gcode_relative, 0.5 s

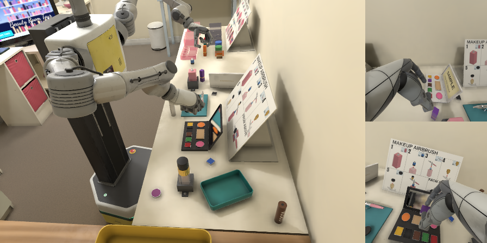R 530 -95 153, -1 37 -93, 100 7 1, 9, tips 17 33 123, 18 68 124, 7 48 71, -11 45 63. L 451 420 199, 24 -53 -82, -91 -42 0, 16, tips 16 -28 122, 18 -73 123, 7 -47 80, -11 -44 71. Base. Camera 803 -876 778, -30 71 -64, 95 30 -10

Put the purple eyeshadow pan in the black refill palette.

T1 G91 G1 X-28.6 Y24.8 Z-96.1 A0.2 B-0.1 C4.3 S0.0
T1 M100 (middle) 0.0 0.5 1.2
T1 M100 (ring) 0.0 -1.0 1.5
T2 G91 G1 X0.3 Y0.1 Z-0.1 A0.0 B0.0 C0.0 S16.1
